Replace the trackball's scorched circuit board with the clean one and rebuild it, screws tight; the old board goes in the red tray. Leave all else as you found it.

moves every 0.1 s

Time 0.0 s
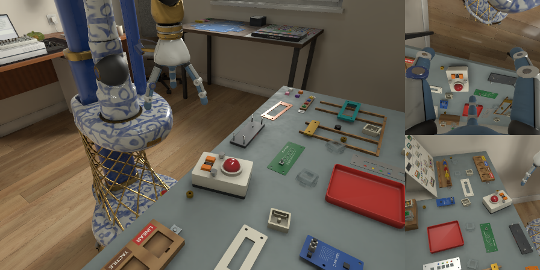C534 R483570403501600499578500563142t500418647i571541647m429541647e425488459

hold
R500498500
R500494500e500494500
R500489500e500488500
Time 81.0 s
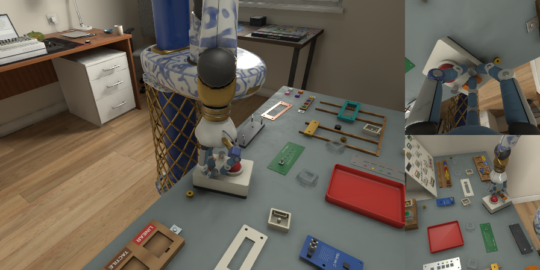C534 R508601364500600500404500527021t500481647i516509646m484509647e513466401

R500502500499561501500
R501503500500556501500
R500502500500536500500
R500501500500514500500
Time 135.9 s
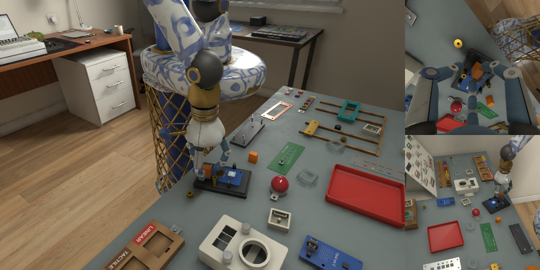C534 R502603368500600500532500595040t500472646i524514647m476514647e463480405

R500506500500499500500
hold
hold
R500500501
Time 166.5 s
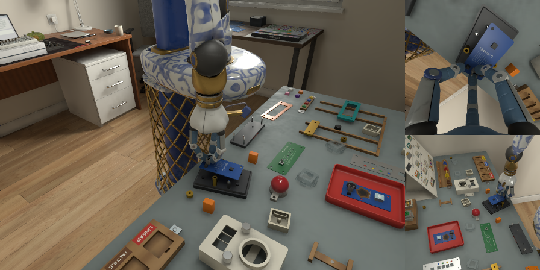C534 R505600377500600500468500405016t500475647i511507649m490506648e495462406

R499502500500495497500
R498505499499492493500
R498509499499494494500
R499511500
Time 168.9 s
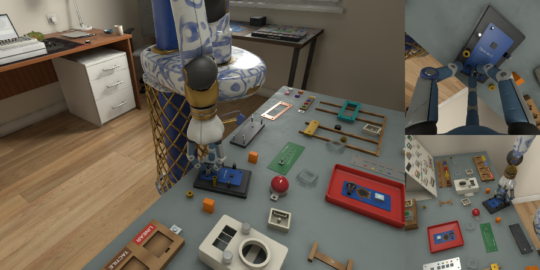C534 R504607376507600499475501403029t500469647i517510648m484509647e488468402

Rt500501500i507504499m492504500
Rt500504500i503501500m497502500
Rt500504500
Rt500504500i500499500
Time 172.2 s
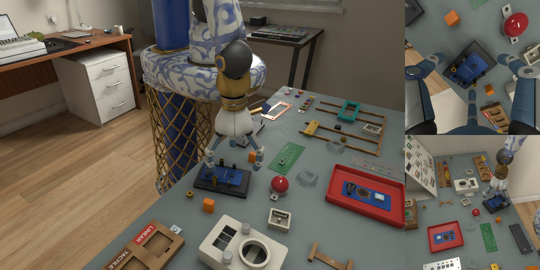C534 R522600372506600500496500400103t500437647i550529647m449529647e496464403

R531501493500489500500t500507500i490494500m510495500
R531500493500489500500t500508500i490494500m510494500
R531500492499489500500t500508500i490494496m510494498
R531501493499489501500t500509500i490494492m510494494
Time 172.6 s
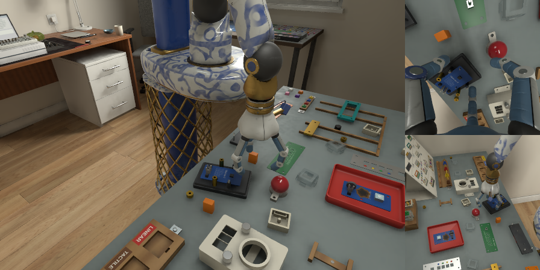C534 R535600369505600500512499401078t500446647i537521645m461522646e503467400

R531501493499489501500t500509500i489494488m510494489
R531500492499489500500t500509500i490494490m510494488
R531500492499489500500t500511493i490495493m509495491
R531500492500489500500t500512489i491495497m509495496e511511492
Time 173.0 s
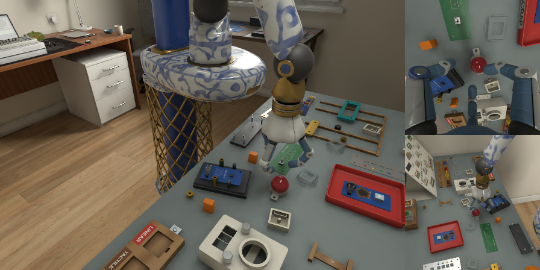C534 R548600366504600500528499404050t500459644i525514633m474515633e511470397

R531501493500489501500t500512487i494497499m508495499e511511492
R531501493499489500500t500511492i496497500m505497500
R531500493499489500500t500509496m503498500
R531500492499489500500t500507499
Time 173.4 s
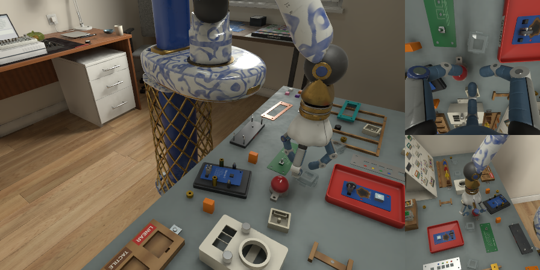C534 R561601363503600500543499410032t500473633i520511633m480511633e516475394

R531501492500489501500t500505499
R531501493500489501500t500502500
R531501493499489500500t500503500
R531500493499489500500
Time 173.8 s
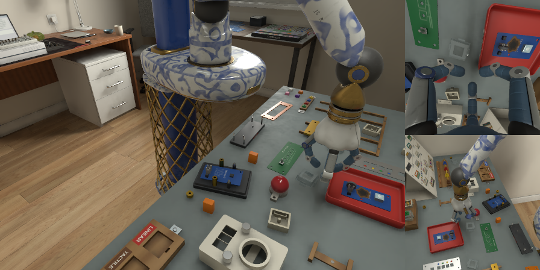C534 R575601360502600500557499418029t500477633i519511633m481511633e523481392

R531500492500489500500
R531501492500489500500
R531501493499489500500
R532500493499489501500
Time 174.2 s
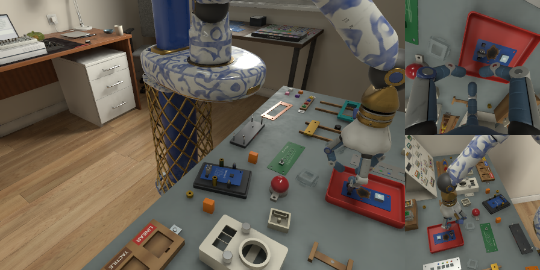C534 R588601357501600500570499429028t500478633i519511633m481511633e531487390

R532500493499490501500
R531501492500490500500
R531501493500489500500
R529502493500489500500
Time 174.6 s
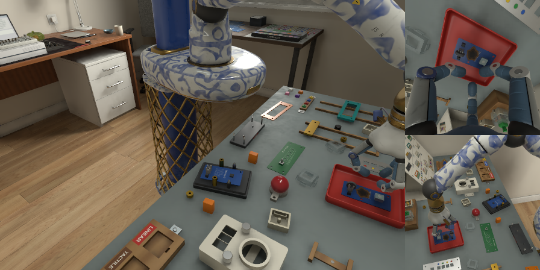C534 R601601355500600501580500440028t500478633i519511633m481511633e540496390

R524507495499492500500
R517511496499494500500
R509512498
R503511499
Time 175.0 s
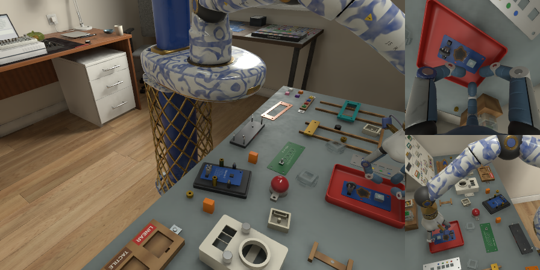C534 R607606353500600500584500446028t500478633i519511633m481511633e546504390

R501506499
Re498504498
R500500500
hold
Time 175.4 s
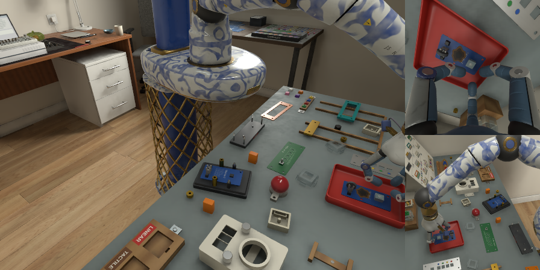C534 R607607353500600500584500446028t500478633i519511633m481511633e546506390

R500501501500499500500
R499507502
R499514502500499500500
R499518502
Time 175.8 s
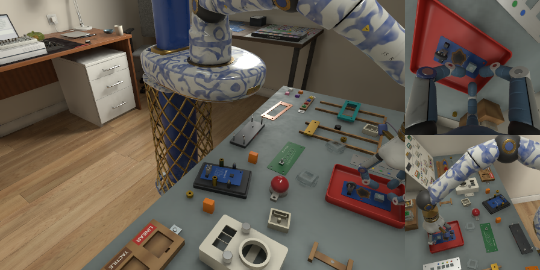C534 R607611354500600500585500447028t500478633i519511633m481511633e546507390

R500519501
R500517501
R500512500
R499506500
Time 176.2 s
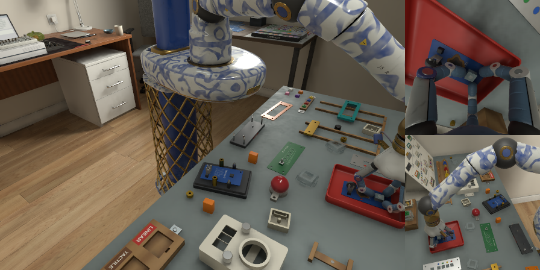C534 R607617354500600500585500447028t500478633i519511633m481511633e547512390

hold
hold
hold
Rt500502500i497499500m503499500
Rt500504500i495498500m505498500
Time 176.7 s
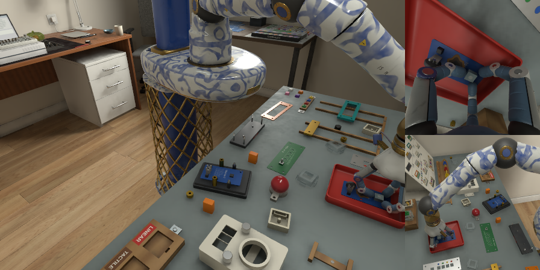C534 R607617354500600500585500447026t500479633i518510633m482510633e547512390

Rt500505500
Rt500504500i496497500m504497500
Rt500499500i496497500m500499500
Rt500500499i498499499m502498499
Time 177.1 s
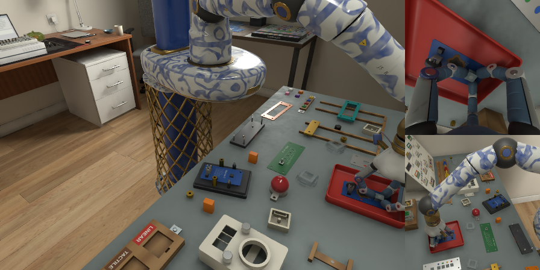C534 R607617354500600500585500447020t500481633i514508633m484509633e547512390

Rt500503497i496498496m505497496
Ri498499497m505498497
Rt500503499i498499499m503499498
Rt500502499
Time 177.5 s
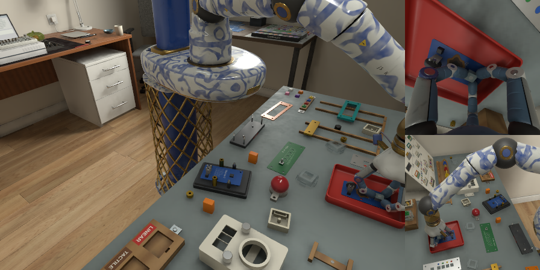C534 R607617354500600500585500447019t500482632i514508632m485509632e547512390

Ri498499499
Rm503498498
hold
R500499500i497499498
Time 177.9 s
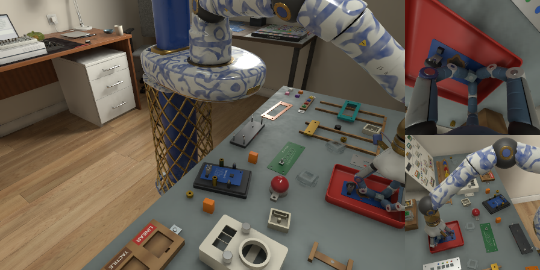C534 R607617354500600500585500447019t500482632i514508632m485509632e547512390

R500495500
R500490500
R500485500m503497498
R500483500
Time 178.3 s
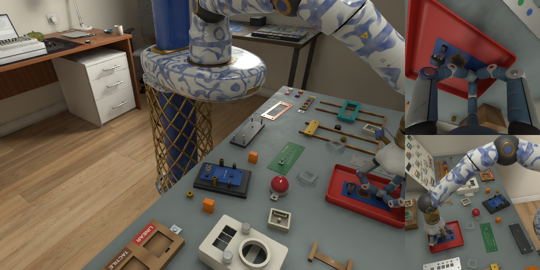C534 R607613354500600500585500447019t500482632i514508632m485509632e547509390

R498479500i497498499
R493476501500499500500m504498498
R479476504500498500500
R465480507501497500500
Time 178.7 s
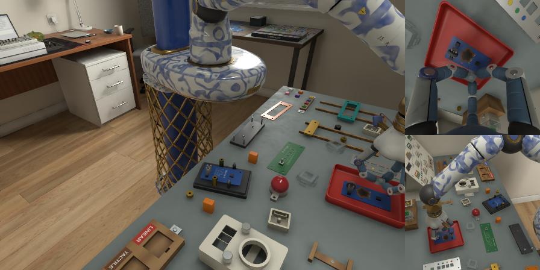C534 R601604355500600499586499449019t500482632i514508632m485509632e542500390

R454487509501496500500t500503499i497498498e463469496
R450495510501496500500e461474497
R449499510501496500500e463477499
R448500510501496501500e466478502
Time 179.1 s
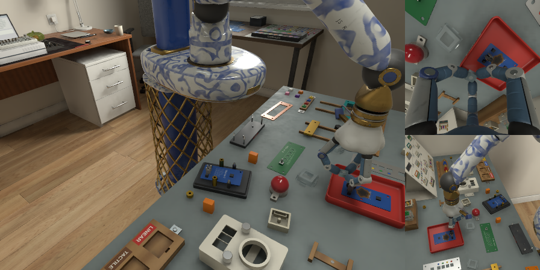C534 R580601359501600500589499454018t500482633i514508632m485509632e527488389

R448500511501496501500e466480503
R448500511501496500500
R449499510500496500500
R449499510500496501500
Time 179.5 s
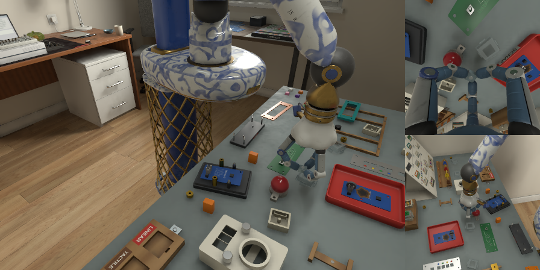C534 R561601362501600499591499459018t500482633i514508632m485509632e513479391

R449500511501496501500
R448500510501496500500
R448500510501496500500
R449500510501496500500e467491511
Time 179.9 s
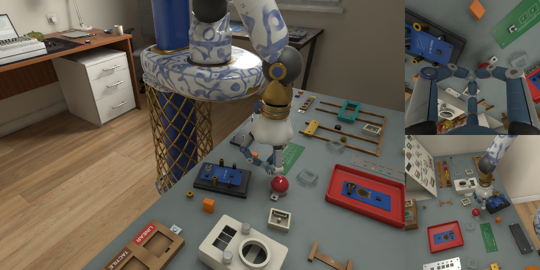C534 R536601367501600500594499465018t500482633i514508632m485509632e500473395

R451501510500496501500e468493511
R455502509500497501500e473495511
R469508507500498500500e484501504
R483514504
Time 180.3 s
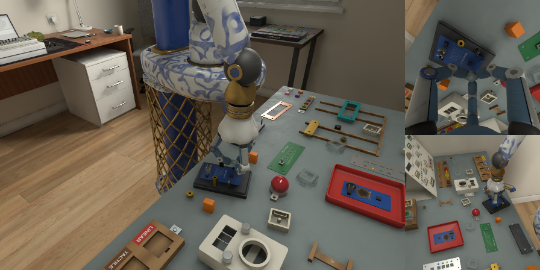C534 R520604370501600499595499469018t500482633i514508632m485509632e488471399

R494511501501499501500
hold
R500500500500500500500
hold
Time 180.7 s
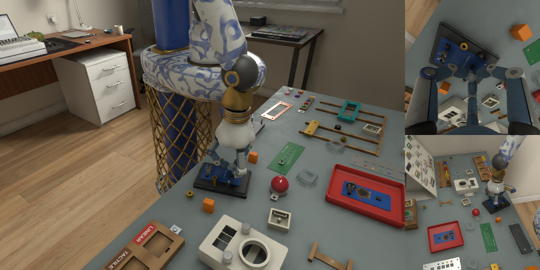C534 R519606370500600500595500470018t500482633i514508632m485509632e488473397

hold
R501508500500498501500
R502516501501496502500
R502517500
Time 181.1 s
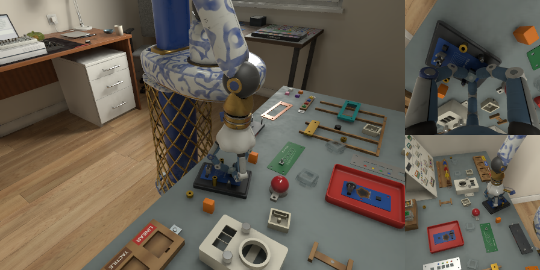C534 R520610370499600501596502473018t500482633i514508632m485509632e490475395

R501512500
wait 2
R500500500
hold
Rt500502498i497499498m503498498
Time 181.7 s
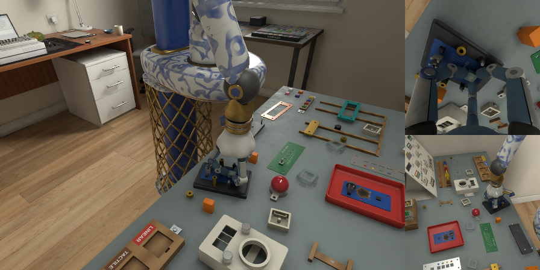C534 R520613370499600501596502473018t500482633i514508632m485509632e492478393

Rt500501500i499500500m501499500
Rt500499500i501500500m499500500
Rt500498500i501500500m499501500
Rt500498500i502501500m498501500
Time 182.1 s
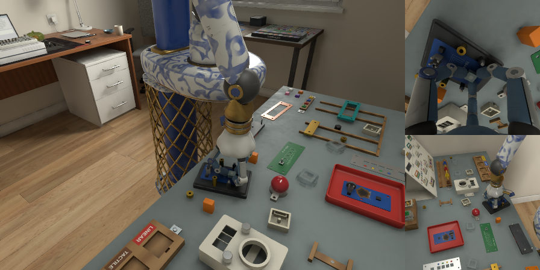C534 R520613370499600501596502473021t500481633i515508632m484509633e492478393

Rt500498500i502501500m498501500
Rt500498500
Rt500499500i502502500
hold
hold
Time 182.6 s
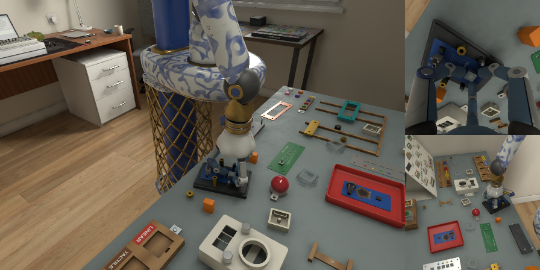C534 R520613370499600501596502473026t500478633i518510632m482510633e492478393

Ri501501500
Ri501501500
hold
R500498500
R500492500i501501501
R500486500
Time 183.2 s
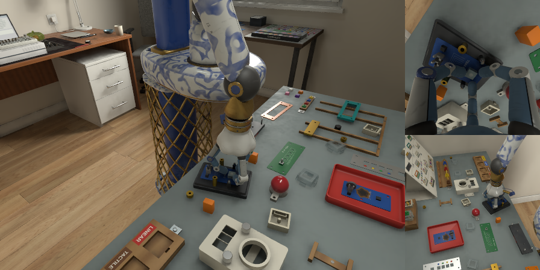C534 R520610370499600501596502473027t500478633i519511633m482510633e491477394

R500479500
R500476500
R500479500
R500484500
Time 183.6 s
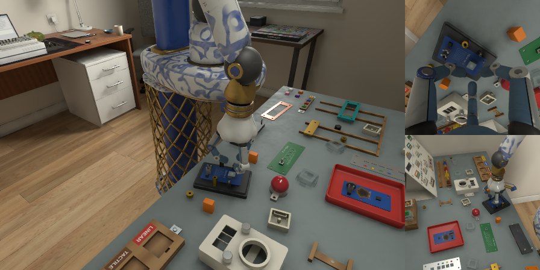C534 R520601370498600501596502473027t500478633i519511633m482510633e489471399

R500491500
hold
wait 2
Rt500498502i502501502m498502502
Rt500485510i513507510m487508510
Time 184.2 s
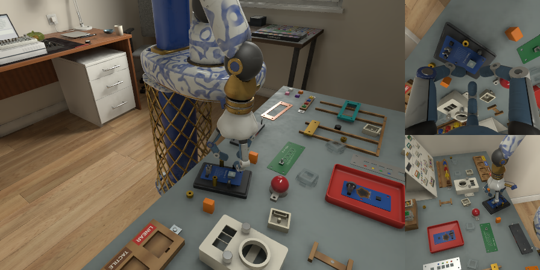C534 R520600370499600501596502473029t500477634i520512634m481511634e488469400

Rt500464516i532518516m468519516
Rt500451512i545526512m455526512
Rt500456503i539523503m460523503
Rt500473498
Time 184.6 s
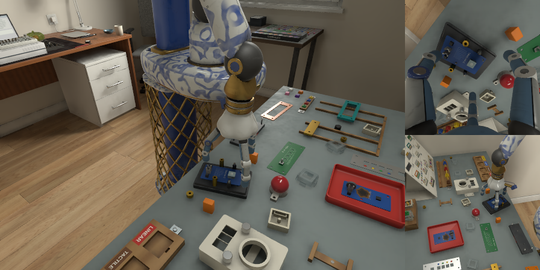C534 R520600370499600501596502473134t500425648i565538648m435538648e488469400

hold
hold
hold
R507500499500505500500t500509500i495497500m505497500
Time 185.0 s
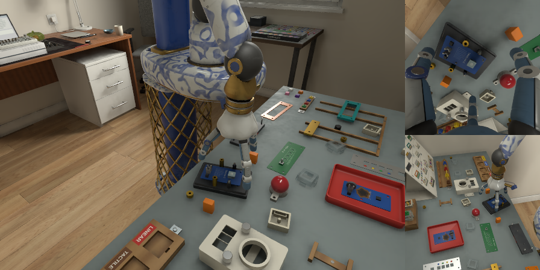C534 R520600370499600501596502472142t500418647i570541647m430541646e488469400

R515500498500511500500t500513500i490494500m510494500
R520500498499514500500i490494500m511494500
R521500498499515500500t500508500i491494500m510494500
R522500498499515500500t500506500i491494500m510494500e516502495
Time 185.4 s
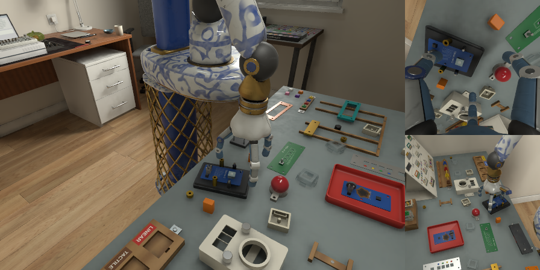C534 R528600369499600500588501453118t500433647i558533647m443533647e495469399

R522500498500515500500t500505500i490494500m510494500
R521500498500516500500t500505500i490495500m510494500
R521500498500516500500t500506500i490495500m510494500
R522500498499515500500t500507500i490494500m510494500
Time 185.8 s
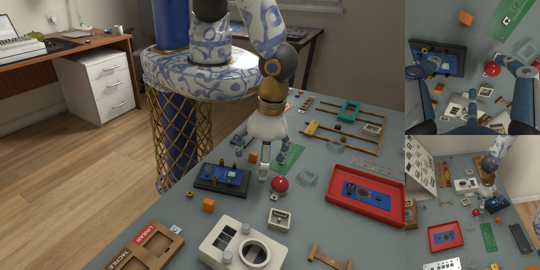C534 R536600369499600501577501436097t500439647i547528647m453527647e502470397

R522500498499515500500t500508500i490494500m510494500
R521500498500516500500t500509500i490494500m510494500
R521501498500516500500t500509500i490494500m510494500
R521500498499515500500t500509500i489494500m510494500
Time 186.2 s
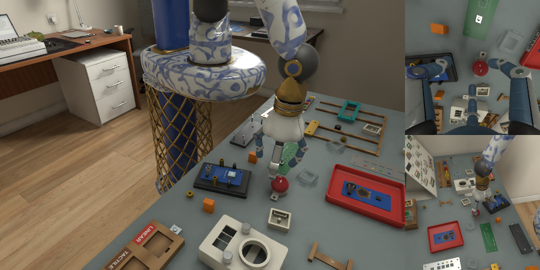C534 R547601368499600501558501419069t500451647i534520647m466519647e510471396

R522500498499515500500t500510500i489494500m511494500
R522500498499515500500t500512500i495497500m505497500
R521500498500515500500t500512500i495497500m505497500
R521500498500516500500t500513500
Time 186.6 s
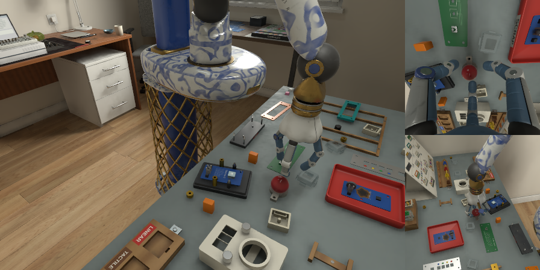C534 R556601367499600501539501408047t500465647i526515647m474515647e518472396

R522500498500516500500t500503499i494497499m505497499
R522501498499515500500t500507497i489493496m511494496
R521500497499515500500t500503499i498499499m501499499
R522500498499516499500t500509499i494496498m506497498e513505500
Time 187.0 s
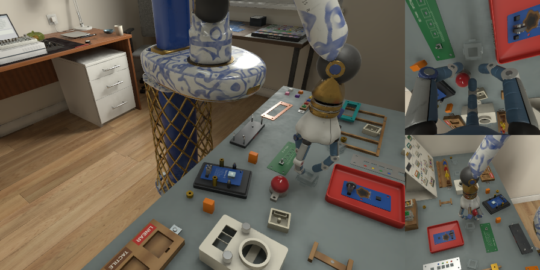C534 R565601366499600500516500401032t500472645i519511645m481511645e525474397

R521500498499516499500t500499501i505503502m495503502
R521500498500515500500t500500501
R521500498500515500500t500498501
R522500498499515500500
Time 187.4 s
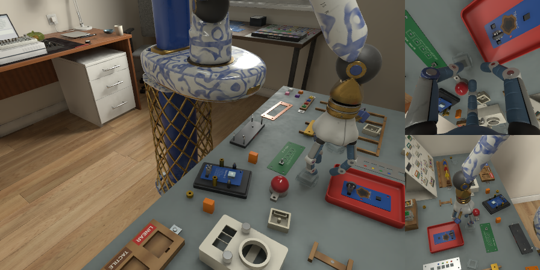C534 R574601366499600500493500400037t500473646i523513647m477513646e531476397

R522500498499515500500
R522500498500516500500
R521501498500516500500
R521500498499515500500
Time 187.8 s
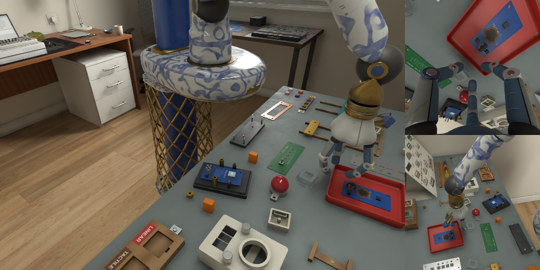C534 R583601365499600501473500404038t500473647i523513647m477513646e539479398

R521500498499515499500
R522501498499515499500
R521502498500515500500
R517506499500512500500
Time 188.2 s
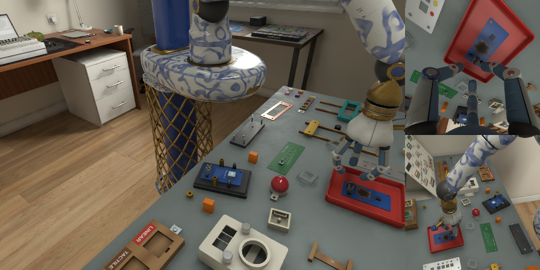C534 R593602364500600500451500413038t500473647i523513647m477513646e546482400

R510510499500508500500
R504508499
hold
R501500500499500499500
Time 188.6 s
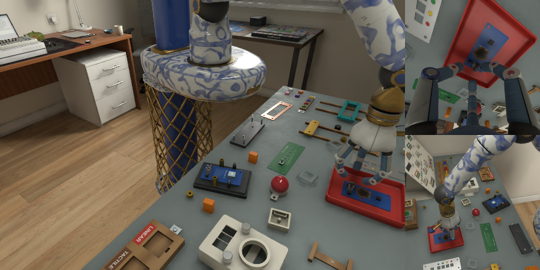C534 R594605364500600500447500416038t500473647i523513647m477513646e548485400

hold
hold
R499508500
R499516500
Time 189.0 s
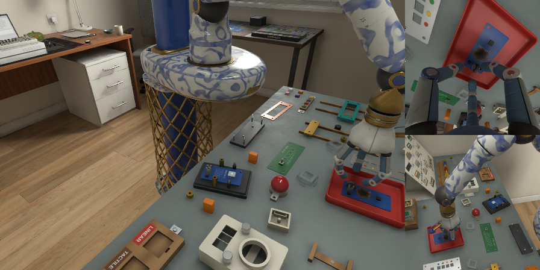C534 R594607364500600500446500416038t500473647i523513647m477513646e549486400

R500518500
R500515501500501500500
R500508501
hold
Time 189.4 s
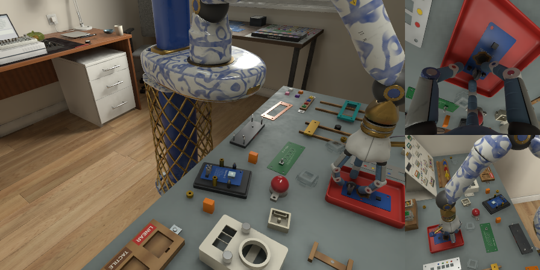C534 R595612364500600500446500416038t500473647i523513647m477513646e550490398

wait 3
Ri497499501m502499501
hold
hold
Ri498498501m502498501
Ri498498500m502498500
Ri498498500m503499500
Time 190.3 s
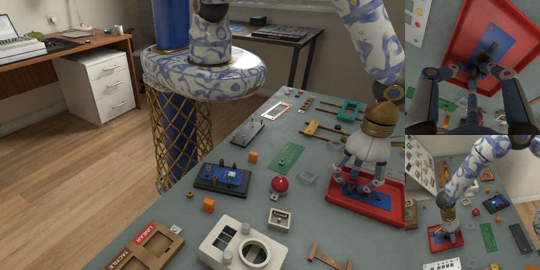C534 R595612364500600500446500416033t500473647i520511648m480511648e550490398

Ri497499500m503499500
Ri497499500
Ri497499500m502498500
Ri498498500m502498500
Ri498498500
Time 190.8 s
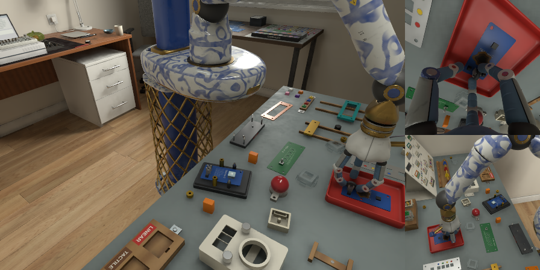C534 R595612364500600500446500416030t500473647i518510648m481510648e550490398

Ri497498500m503499500
R500499500i497499500
R500493500
R500487500i498500500
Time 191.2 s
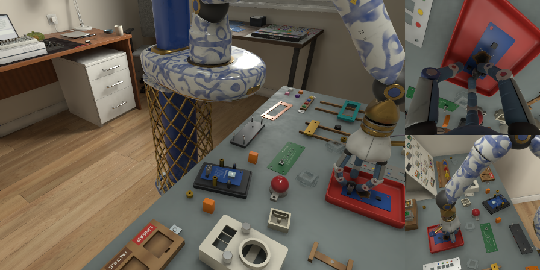C534 R595612364500600500446500416029t500473647i517509649m482509649e550489399

R499481500e493488502
R498479500e491487502
R491481501500499500500
R481485503500498500500
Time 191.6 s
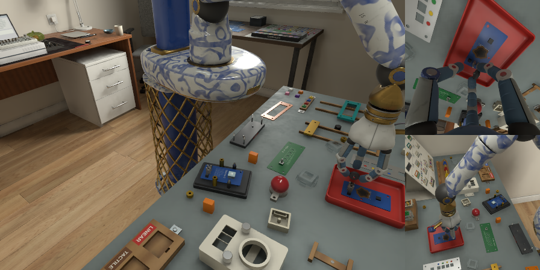C534 R593603365500600500446500416029t500473647i518509650m482509649e547483400

R466491505500497500500
R454497507501496501500
R447500509501495501500
R445500509501495500500
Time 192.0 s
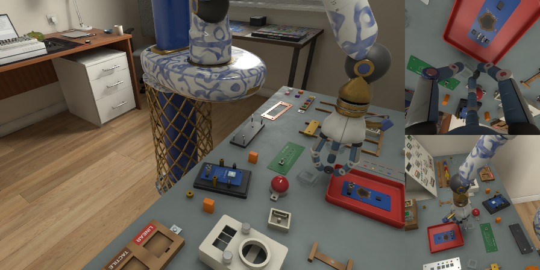C534 R576601367500600500451500413029t500473647i518509650m482509649e537475401

R444500509500495500500
R445500509500496500500
R446500509501496500500
R446500509501495501500
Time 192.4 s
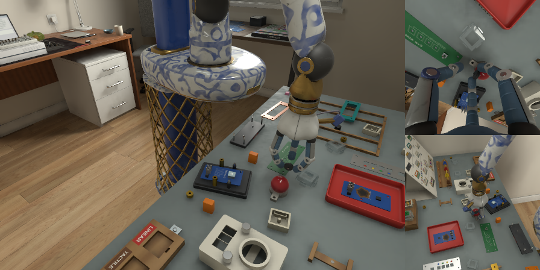C534 R552601370501600499457500410029t500473647i518509650m482509649e524468401

R445500509501495501500e466491501
R445500510501495500500
R445500509500495500500
R446500509500495500500
